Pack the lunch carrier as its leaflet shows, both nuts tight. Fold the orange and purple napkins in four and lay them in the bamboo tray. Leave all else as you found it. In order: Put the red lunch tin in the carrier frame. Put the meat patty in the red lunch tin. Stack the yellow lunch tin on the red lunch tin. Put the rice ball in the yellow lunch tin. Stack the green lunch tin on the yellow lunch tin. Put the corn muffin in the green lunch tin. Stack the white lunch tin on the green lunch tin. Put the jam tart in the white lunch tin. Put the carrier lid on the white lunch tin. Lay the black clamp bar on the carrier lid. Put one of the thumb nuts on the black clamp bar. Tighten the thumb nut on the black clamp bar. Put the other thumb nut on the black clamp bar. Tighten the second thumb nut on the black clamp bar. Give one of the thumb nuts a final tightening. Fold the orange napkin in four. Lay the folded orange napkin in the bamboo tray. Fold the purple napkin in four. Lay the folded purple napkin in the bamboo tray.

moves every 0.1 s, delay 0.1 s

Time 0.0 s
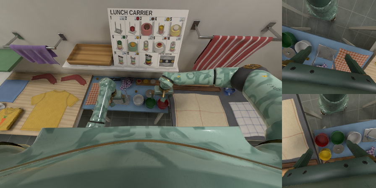C561 R536656327500600499400500498110e594565302 L455663323500600500400500499110e446612251

hold
R501501500500502500500 L497500500
R502502501500506500500 L493500501
R503504502500511500500 L488499502
R504506502500514500500 L484499503
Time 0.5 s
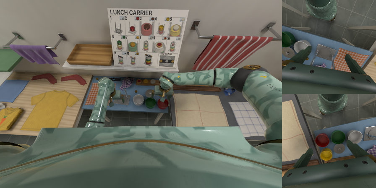C561 R536657327500600499400500505110e594566302 L453663323500600500400500499110e445612251

R504506502500516500500 L482499504
R504506503500516500500 L482499504
R505507503500516500500 L481499504
R505507503501516500500 L482500504
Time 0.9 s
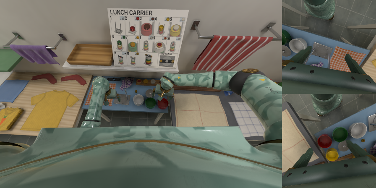C561 R538660329500600499404500529110e594569300 L445663325500600499400500499110e441612253

R505507503501516500500 L482500504
R505507503500517500500 L481499504
R505507502500517500500 L482499504
R504506503500516500500 L482499504
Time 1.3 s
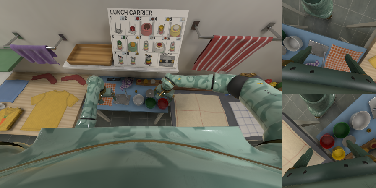C561 R541663330500600499415500552110e594572298 L437663327501600499400501499110e437611255

R505506503500516500500 L482499504
R505506503501516500500 L482500504
R505507502501516500500 L481500504
R504507502500516500500 L482499503
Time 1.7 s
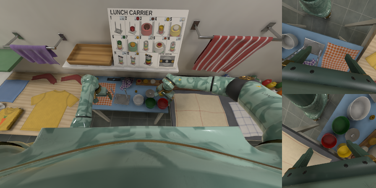C561 R543666331500600500430500572110e594574297 L429663329501600499400501499110e432610256

R504506503500516500500 L482499503
R505507503500516500500 L481499504
R505507503500516500500 L481500504
R505506502500516500500 L482500504
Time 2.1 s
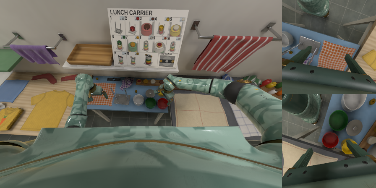C561 R545670333500600500451500587110e594577295 L421663331501600499400501499110e428609258

R505506503500516500500 L482499504
R505507503501516500500 L481499504
R504507503501516500500 L482499504
R505506503500516500500 L482499504
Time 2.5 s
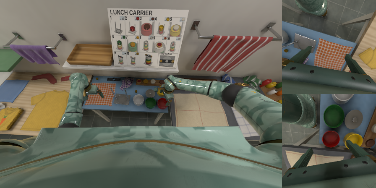C561 R547672334500600500471500596110e593580293 L413663332501600499400501499110e423607261

R505506503500516500500 L482500503
R505507502500517500500 L482499503
R505507502500516500500 L482499504501500501500
R505506503501516500500 L482499504
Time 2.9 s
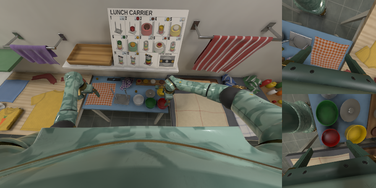C561 R549675335500600499496501600110e592582292 L405663334501600499400501499110e419605263

R504506503501516500500 L482499504
R504507503500516500500e496508494 L481500504
R505507502500516500500 L481499504
R505507502500516500500 L482499503
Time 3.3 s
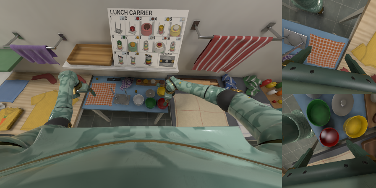C561 R551678337500600500521500598110e590585290 L397662336500600500400500499110e414603266

R504505502500513500500 L485499503
R503504502500510500500 L489500502
R502502501501506500500 L493500501
hold
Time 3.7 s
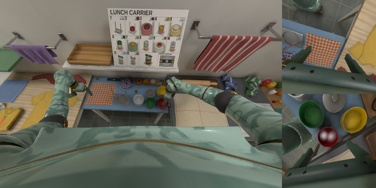C561 R552681338500600500541500591110e589587289 L390662337500600500400500499110e411600268

hold
R501500500500500500500
hold
hold
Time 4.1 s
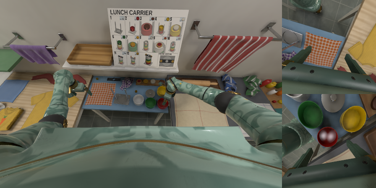C561 R553681338500600500543500590110e589587289 L390662338500600500400500499110e411600268

hold
R501499499 L501499499 B501501500
R502499498 L503499498 B502502500
R503500498 L503500497 B502503499
R503500498 L503500497 B502504499
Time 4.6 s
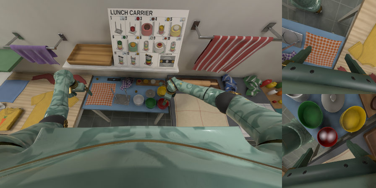C561 R553681338500600500543500590110e590587289 L390662337500600500400500499110e411600268

R503500497 L504500496 B503505499
R504500496 L504500495 B504506499
R506500496 L505500495 B504506499
R507499496 L506500495 B504506499
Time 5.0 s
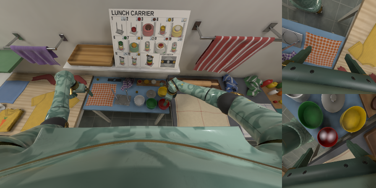C561 R555681337500600500543500590110e591587288 L392662336500600500400500499110e412602266

R507499495 L507500494 B505507499
R507500495 L508499493 B505508499
R508500495500499500500 L508500493 B506509499
R508499495 L508500493 B506510499
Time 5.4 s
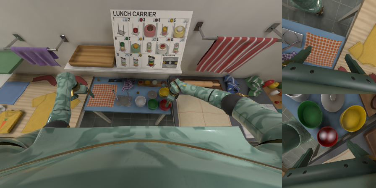C561 R558681334500600500543500590110e595587286 L395662333500600500400500499110e414604262

R509500494 L509500493500499500500 B507510498
R509500493 L510500491 B507511498
R510500493 L510499491 B507511499
R511500493 L510500491 B508512499
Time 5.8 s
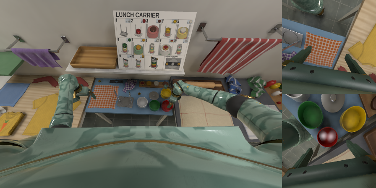C561 R562681332500600500542500591110e598586284 L399662330500600500400500498110e416606259

R511499493500499500500 L510500491e502503491 B508512498
R511499493 L511501491 B508512498
R511500493 L512500490500499500500 B509513498
R512500492 L513500489 B509514498
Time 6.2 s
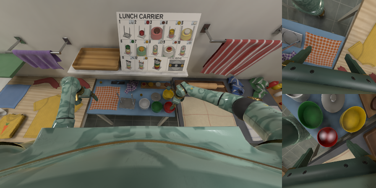C561 R567681329500600500541500591110e603585281 L404663326500600500400500498110e418608254

R512500492 L511500490 B509513498
R512500492 L511500490 B509513498
R513500492500499500500 L513499489 B509514498
R513499492 L513500489 B509514498
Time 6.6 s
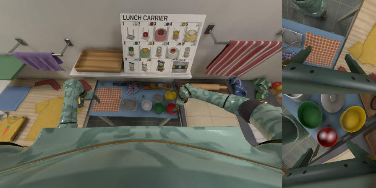C561 R573681325500600500541500591110e608584278 L410662321500600500400500497110e421610249

R512499492 L512500490499499499500 B509514498
R512500492 L513500490 B509514497
R513500492 L513500489 B509514497
R513500492500499500500 L513500489 B509514498
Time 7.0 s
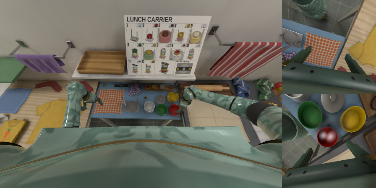C561 R579681322500600500540500591110e612582275 L416662316500600500400500496110e425611244

R513500492 L513500490 B509514498
R512500492 L512500490500499500500 B509514498
R512499492 L512500490 B509514498
R511499493 L512500490 B509513498
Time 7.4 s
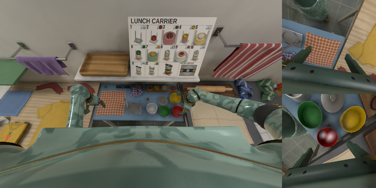C561 R584681318500600500540500592110e615581272 L421662312500600500400500495110e428612240

R512500493500499500500 L511500491 B509513498
R512500493 L512500491 B508513498
R511500493 L511500491500499500500 B508512498
R510500493 L510499491 B508511499
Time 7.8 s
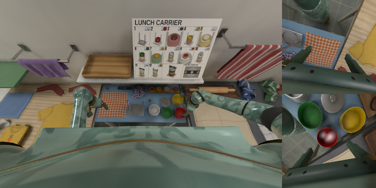C561 R589681315500600500539500592110e618579269 L426663308500600500400500495110e431613235

R510500494 L511499492 B508511499
R510499494 L510500492 B507511498
R509499494 L509501492 B506510498
R509500494 L509500493 B506510499
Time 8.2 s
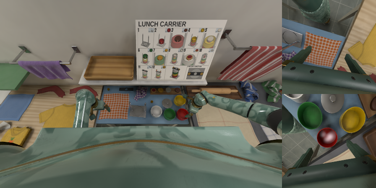C561 R594681313500600500539500592110e621577266 L431662304500600500400500494110e434613231

R509500495500499500500 L508499493 B506509499
R507500496 L507500494 B506508498
R507500496 L507500495 B505507499
R507500496 L507500495500499500500 B504507499
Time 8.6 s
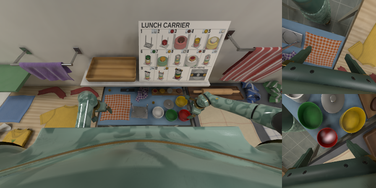C561 R597681311500600500538500593110e622576265 L434662301500600500400500494110e436613229

R506499497 L506500495 B504507499
R504499497 L505499495 B504506499
R503500498 L504499497 B503504499
R503500498 L503500498 B502503499
